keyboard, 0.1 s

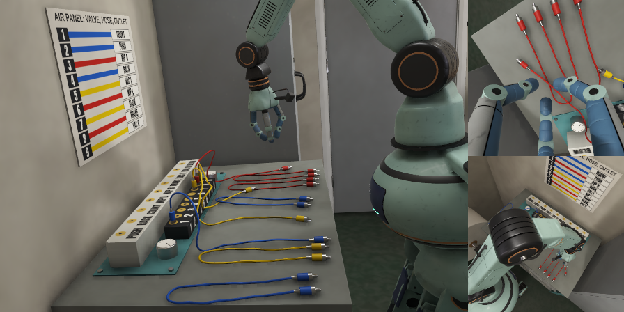R 79 287 1239, 13 99 8, -88 15 -45, 24, tips 0 -20 147, 18 10 147, -18 10 146. Base. Camera 1271, -3 26 96, 99 11 0

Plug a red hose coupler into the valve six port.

> d13 f10 w6 e8 l2
